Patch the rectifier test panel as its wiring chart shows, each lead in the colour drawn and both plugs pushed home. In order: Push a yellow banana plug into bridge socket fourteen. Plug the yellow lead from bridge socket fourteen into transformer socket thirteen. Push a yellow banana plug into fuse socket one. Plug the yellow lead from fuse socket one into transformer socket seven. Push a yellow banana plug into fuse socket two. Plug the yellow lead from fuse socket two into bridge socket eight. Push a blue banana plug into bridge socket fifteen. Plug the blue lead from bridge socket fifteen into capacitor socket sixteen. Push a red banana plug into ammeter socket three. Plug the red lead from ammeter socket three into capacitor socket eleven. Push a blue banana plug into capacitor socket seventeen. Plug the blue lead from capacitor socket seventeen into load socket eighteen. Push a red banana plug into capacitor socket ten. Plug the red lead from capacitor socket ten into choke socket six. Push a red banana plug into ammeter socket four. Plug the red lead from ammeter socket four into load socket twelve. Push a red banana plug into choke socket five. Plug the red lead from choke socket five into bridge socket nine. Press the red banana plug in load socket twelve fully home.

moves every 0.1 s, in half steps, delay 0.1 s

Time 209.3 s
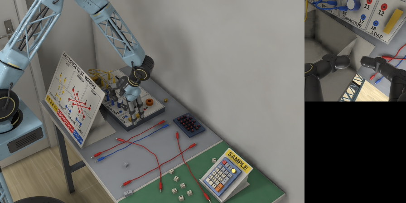C541 R463798591456588520568547443019t500478657i530624657m500520660r470625657e425645582

R502512469480536510500e504518520
R502510469478536509500
R505512468477534511500
R504512468477534511500
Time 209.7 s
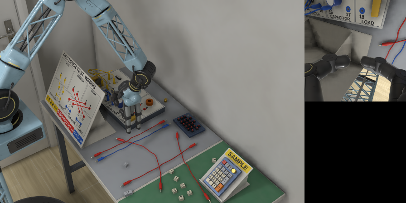C541 R464800585455587518547541422019t500478657i530624657m500520660r470625657e426648585

R502514469478536509500
R501516471478536509500
R502518475478536509500
R503524480478534509500
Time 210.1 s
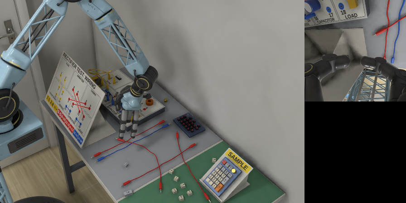C541 R464803579453587517523530407019t500478657i530624657m500520660r470625657e428653589

R501528484478534509500
R501530485476536509500
R503530486476536509500
R502532488477536507500
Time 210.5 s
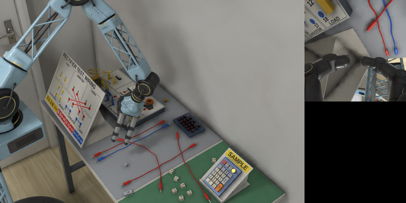C541 R465809575451586515497515401019t500478657i530624657m500520660r470625657e431660594

R502532488477534507500
R500532487476534509500e511544531
R501532490476536509500e511546531
R500534487477534507500e512544527
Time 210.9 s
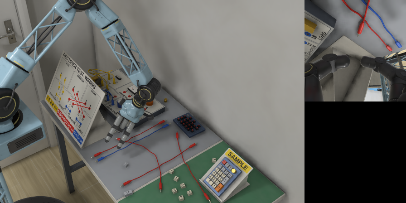C541 R465815573449585513472498404019t500478657i530624657m500520660r470625657e434668600

R500534487479532506500e511542523
R501536490481528506500
R500542494486522504500
R499548496491512501500
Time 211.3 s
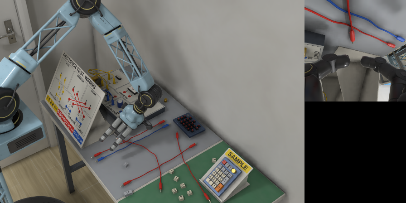C541 R465822571448585511453483414019t500478657i530624657m500520660r470625657e436677604

R499554497496506501500
R500544500
R502524501
hold
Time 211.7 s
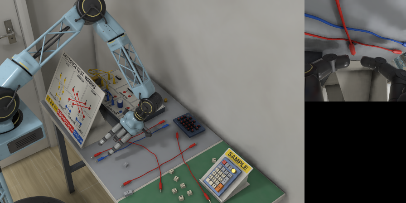C541 R465832571448585511449479416019t500478657i530624657m500520660r470625657e440684604

hold
hold
R502510501
R504520499
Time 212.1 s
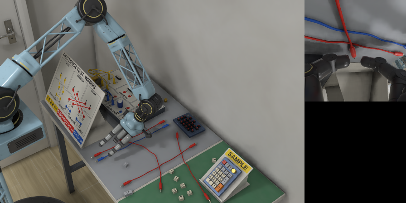C541 R465832571448585511449480416019t500478657i530624657m500520660r470625657e440684604

R504526499
R504522501
hold
R500508500t500500501m500498500
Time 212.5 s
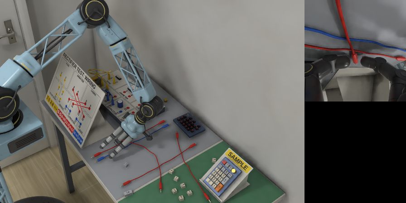C541 R466835571448585511449480416018t500479656i530624657m500520660r470625657e442687604

Rt500503502m500495500
hold
Rt500503502m500495500
Rt500503501m500495500
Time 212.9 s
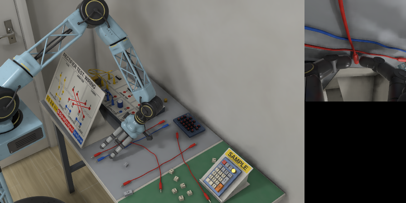C541 R466836571449585512449481416011t500482656i530624657m500516660r470625657e442686604

Rm500495500
Rt500502501m500495500
Rt500498501m500499499
Rt500505498i500497503m500489493r500496504
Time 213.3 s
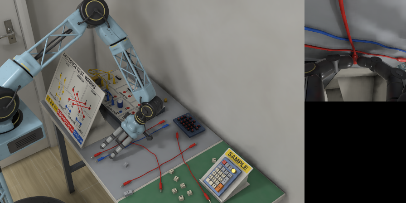C541 R466836571449585512449481416005t500484657i530624657m500512661r470625657e442687604

Rt500512493i500495505m500478485r500493506
Rt500517490i500492506m500472480r500493506
Ri500492506r500492506
R498502499t500518489i500492506m500471479r500492506
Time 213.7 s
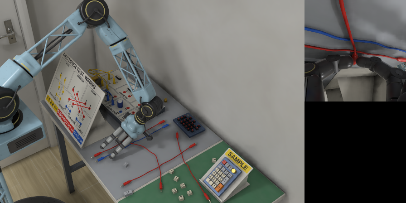C541 R466836571449585511449481416004t500484656i530618663m500512660r470618662e442687604

Ri500492505r500492506
R498500499t500518489i500492505r500492505
R498494499i500492505r500492505
R498486499i500492505r500492505
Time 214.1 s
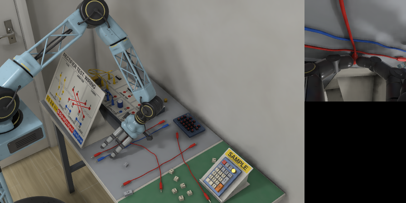C541 R466836571448585511449480416003t500484657i530608669m500511660r470608670e441686604

R500472500t500515490i500492505m500475482r500492505e485482506
R500464500t500512493i500491504m500480487r500491505
R500472500t500509495i500491504m500485491r500494503
Rt500508495i500493503m500486491r500498501
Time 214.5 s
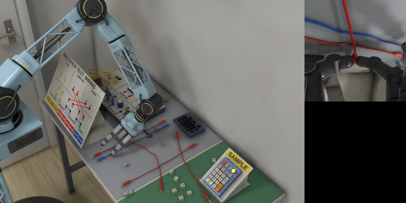C541 R466830571448585511449480416003t500484657i530597675m500511660r470598675e439682605

Rr500499500
hold
Ri500501500m500486492
Rr500499500
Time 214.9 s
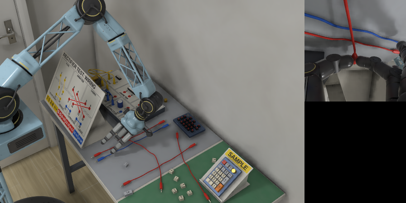C541 R466829571448585511449480416003t500484657i530593677m500511660r470596676e439682605

R501494498
R499462496502496494500
R501430492504492489500
R501424490506486487500t500509495m500485491r500499500
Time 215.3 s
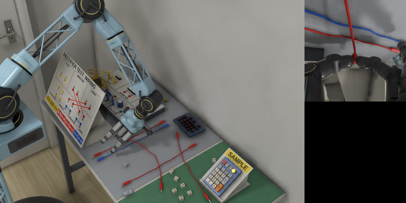C541 R466823570451587511451483415003t500484657i530594677m500511660r470595676e435675603

R503440486508484490500t500508495m500486492
R505454485507482492500t500510494m500483490
R506454483507482492500t500509494m500485491e477458488
R506454483507480492500
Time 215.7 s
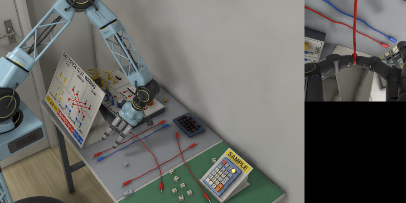C541 R467812567456589510460491409003t500484657i530594677m500511660r470594676e430664600

R508454484507480492500t500511493m500482489
R509456480507480492500t500513491m500479486
R510454478506482494500t500515490m500477484
R511456479506482494500t500517489m500474481
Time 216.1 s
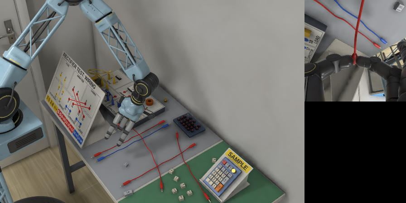C541 R469803563460591509472498404003t500484657i530594677m500511660r470594676e426656595

R514458477507480492500t500516489m500474482
R515458475507480492500t500513491i500498500m500479486r500499501
R515456475506480494500t500515490i500499500m500476484
R515458475504482493500t500517488m500474481
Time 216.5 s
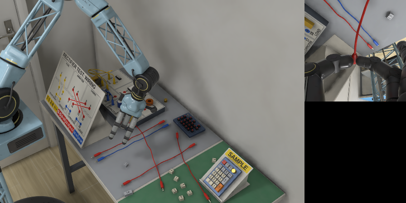C541 R472793558464593508488504401003t500484658i530593677m500511660r470594677e423648589

R516460476505482491500t500516489m500474482
R516460476505480491500i500501500m500474481
R517460474504480493500t500515490m500477484e485474476
R520462473504480493500t500517488m500474481r500501499e486476478
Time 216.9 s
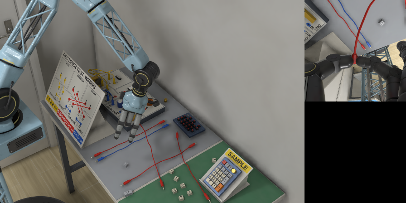C541 R475786553468595507500508400003t500484658i530594677m500511660r470593677e420642584

R518464472504480493500t500518487m500472479e487478477
R520462473504480493500t500517488m500474481e488476473
R519464475504480493500t500518487m500472479e488476473
R519464475504480493500e488476473
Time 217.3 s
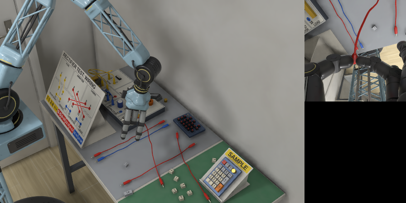C541 R479779548472596506514511402003t500484658i530594677m500511660r470594676e417637578

R519466475504480493500t500517488m500474481e487480475
R520466473504480493500t500518487m500472479e487480475
R522466473503480491500
R520468473503480492500
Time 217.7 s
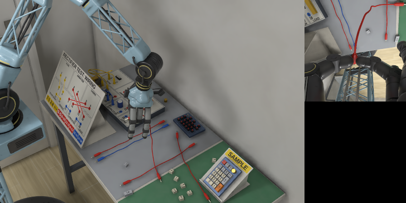C541 R483772543477597506528512405003t500484658i530594677m500511660r470594676e415633573

R519470475503480492500
R518472477503480492500
R520470477503480492500
R518472477503480492500
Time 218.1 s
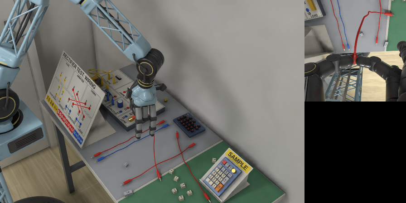C541 R487766538481598505542512410003t500484658i530594677m500511660r470594676e413629568

R518476479503482492500
R511484487501488496500
hold
Rt500517488m500473481
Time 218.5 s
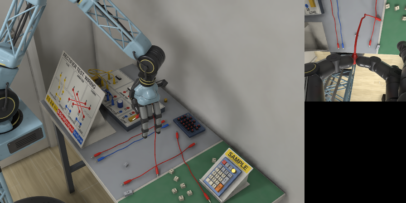C541 R489762535484599504550512414003t500484658i530594677m500511660r470594676e412628565

Rt500514490i500497501m500478485r500497502
R500500500t500511493i500495502m500483490r500494503
Rt500509494i500496501m500487492r500496502
R503496497501496498500i500500499r500500499
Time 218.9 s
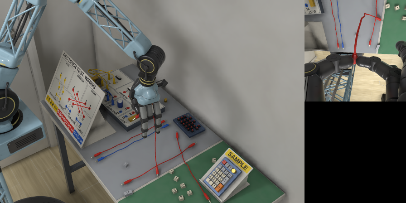C541 R490762535484599504550512414003t500484658i530590678m500511661r470590678e412628565

R510486489502488494500i500503499r500503499
R515478482503482492500
R515476482503480492500t500510493i500503499m500485491r500503499
R514478484502480494500t500512492m500483489
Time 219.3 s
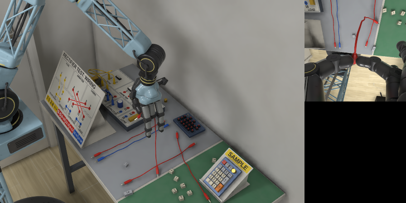C541 R492759532487599504559511420003t500484658i530593677m500511661r470593677e410626561

R514478484500480494500t500513491m500480487
R516480484501480492500t500515489m500477484
R513482487501480492500t500517488m500474482
R510482489500480494500t500519486m500472479
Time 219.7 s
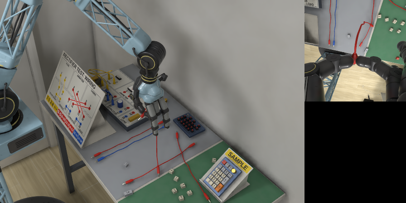C541 R495755529492600503571508430003t500484658i530594676m500511661r470594677e408624558

R510484491500478494500
R511476493500476494500t500520486m500470479
R511462499501468496500
R511448510503462499500
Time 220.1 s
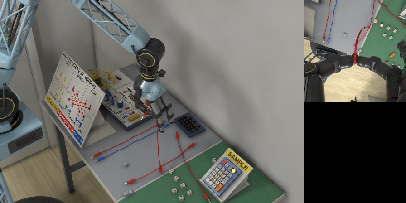C541 R497750528495600502582505443003t500485658i530594676m500511661r470594677e405621554

R514440522504458501500
R512440534504458501500
R511446544502458501500
R508456558502460501500
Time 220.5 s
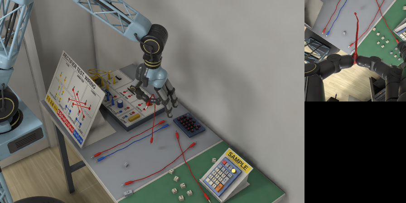C541 R499739534494600503595507470003t500485658i530594676m500511662r470594677e401619551

R507468568504460501500
R507482580504460501500
R505492592504458499500e497504520
R502498602504458499500
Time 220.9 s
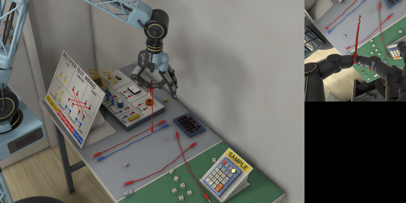C541 R501734549493600503600507498003t500485658i530594676m500511662r470594677e400619553

R503500604504458499500
R503500604504460501500
R503500604504460501500
R502500606506458500500
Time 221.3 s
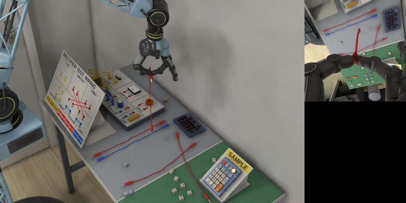C541 R501734570492600503596507527003t500485658i530594676m500511662r470594677e401620558

R502500600506458500500m500469477
R504502590506460500500
R505506580504464499500
R503508566504468499500
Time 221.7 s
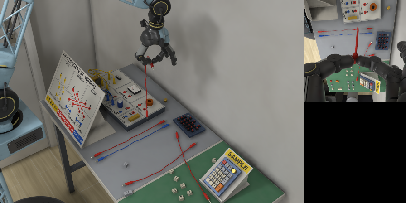C541 R502734589491600504585506553003t500485658i530594676m500511662r470594677e403623563

R501510555504474499500
R502510545504480499500
R501510534503486499500
R501508522502492501500t500519487m500470478
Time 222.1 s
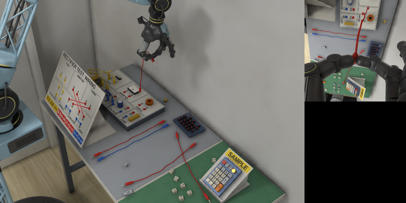C541 R502736599491599504575505566003t500485658i530594676m500511662r470594677e405625566

R501504509502496501500t500515489i500497501m500475482r500497501
Rt500512492i500494503m500480487r500494502
Rt500510494i500496502m500484490r500496501
Ri500500501r500501500
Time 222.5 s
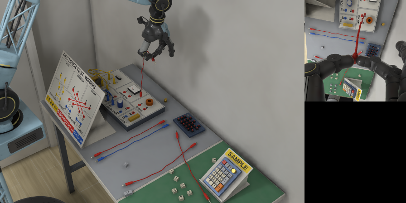C541 R502737600490599504574504567003t500485658i530590678m500511662r470589678e406625566

Ri500503499r500503499
R500500500
Ri500502498r500502499
hold
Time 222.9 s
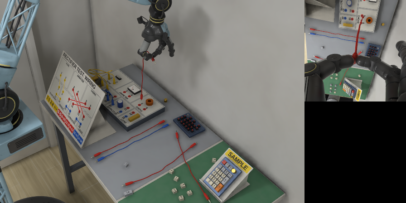C541 R502737600490599505574504567003t500485658i530592677m500511662r470593677e406625566

hold
hold
hold
hold
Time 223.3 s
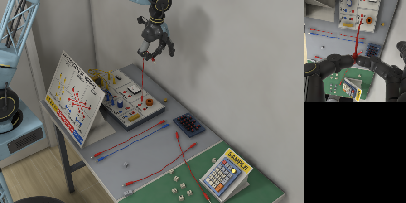C541 R502737600490599505574504567003t500485658i530593676m500511662r470593677e406625566

hold
hold
hold
hold
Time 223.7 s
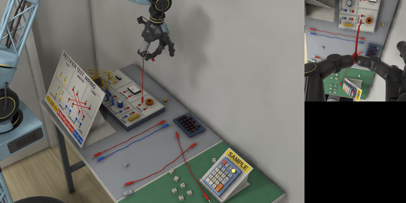C541 R502737600490599505574504567003t500485658i530593676m500511662r470593677e406625566

hold
hold
hold
hold
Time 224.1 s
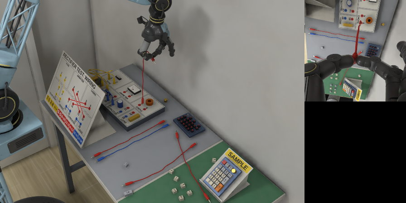C541 R502737600490599505574504567003t500485658i530593676m500511662r470593677e406625566

hold
hold
hold
hold
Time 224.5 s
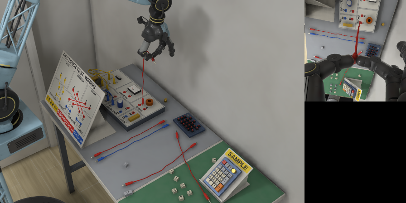C541 R502737600490599505574504567003t500485658i530593676m500511662r470593677e406625566

hold
hold
hold
hold
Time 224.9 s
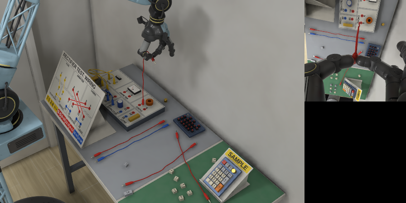C541 R502737600490599505574504567003t500485658i530593676m500511662r470593677e406625566

hold
hold
hold
hold
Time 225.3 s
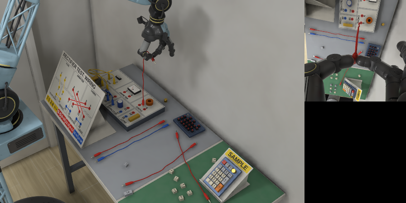C541 R502737600490599505574504567003t500485658i530593676m500511662r470593677e406625566

hold
hold
hold
hold
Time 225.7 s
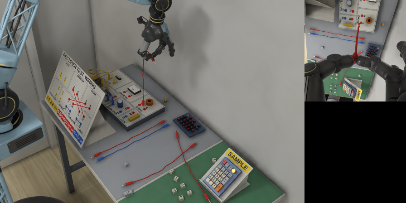C541 R502737600490599505574504567003t500485658i530593676m500511662r470593677e406625566

hold
hold
hold
hold
R501506496504494508500
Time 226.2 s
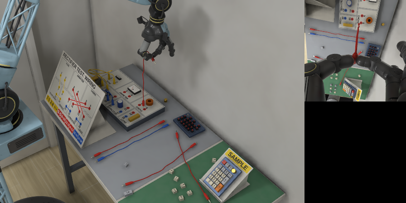C541 R502737600490599505574504567003t500485658i530593676m500511662r470593677e406625566

R503514491508490513500
R506522489511488518500i500501500m500482488r500501500
R502522494513488519500t500512492m500479486
R496522501513488519500t500514491m500477484
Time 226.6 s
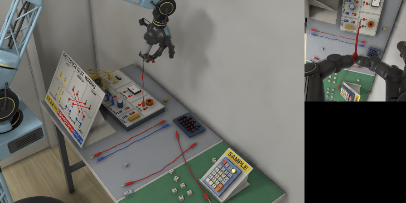C541 R503740599481598509569507572003t500485658i530594676m500511662r470594676e413629565

R493524508513488519500t500516489m500474481
R489528513513488519500t500518487m500471478e540528507
R484528522514488520500t500519486m500469475e537526508
R475532532514488520500
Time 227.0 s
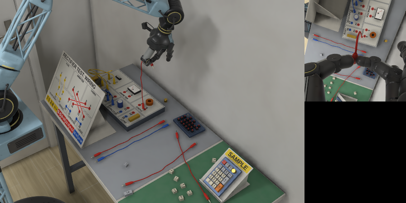C541 R501745601467593515561509578003t500485658i530595676m500511662r470595677e421634566

R468536540515488518500
R460544550515490518500
R452548560515490518500t500518487m500471477r500499500
R445556568515490518500t500515490i500496502m500475482r500497501
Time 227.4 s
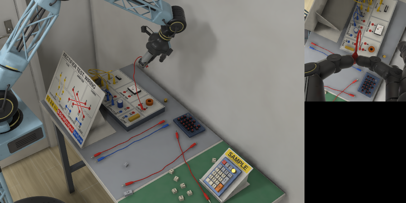C541 R493752610455587521554508584003t500485658i530595676m500511662r470595677e427639569

R444562572515490518500t500513491i500497501m500478485
R444568574518490516500t500515490i500499501m500475482r500499500
R448572573518490516500t500517489i500501500m500473480r500501500e533546532
R452576573518490516500t500519487i500502499m500470477r500502499e537554534
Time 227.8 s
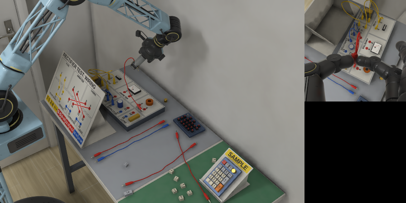C541 R482765624443578526546504589003t500485658i530593677m500511662r470592677e433646574

R455580571518492516500t500519486m500469475e542562533
R456584568518492516500t500518488m500471478e545566528
R457586564520492517500t500519486m500469475e547572529
R459590560520492515500e550580527
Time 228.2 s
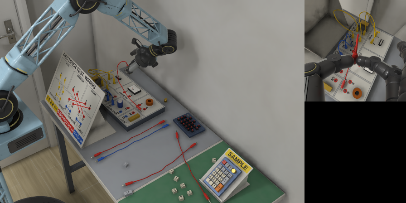C541 R473781638433568530540499592003t500485658i530594676m500511662r470594676e442660581

R465596554520494515500e549586525
R471598543518494515500
R478598533517496512500
R487590521512498508500
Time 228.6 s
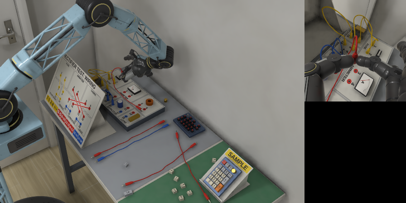C541 R465800649424556533535491593003t500485658i530594676m500511662r470594676e452678586

R492580512509500505500
R496568507505500504500
R499558502t500516489i500499501m500473480r500499501
R501536498t500513491i500495502m500477484r500495502
